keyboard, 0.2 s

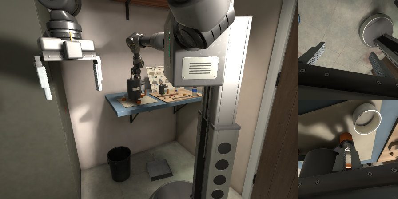R -86 299 1250, 21 89 -41, 89 -1 45, 13. L -191 73 352, 0 100 0, 74 0 68, 110. Base. Camera 356, -1 28 96, 100 3 0

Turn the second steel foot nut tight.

R> e12 x13
